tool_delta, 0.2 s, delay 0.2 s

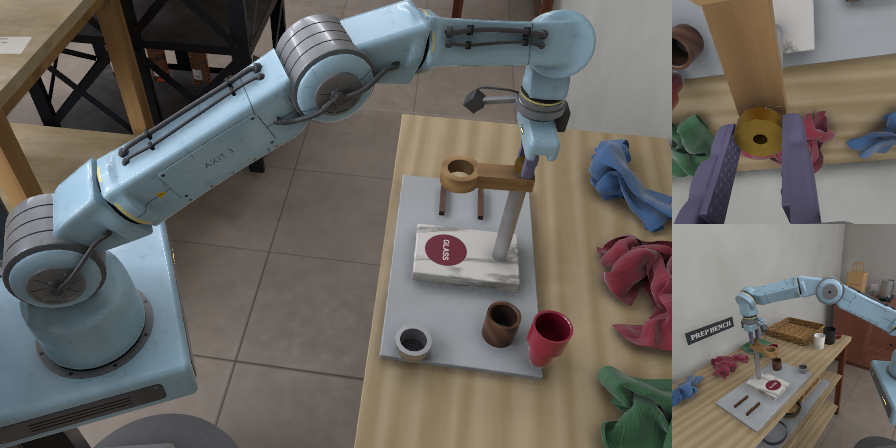R 289 629 735, 0 100 0, 7 0 100, 29. Base. Camera 890, 0 73 68, 100 1 0

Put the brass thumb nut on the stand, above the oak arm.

R496498499501499536490 B500500500
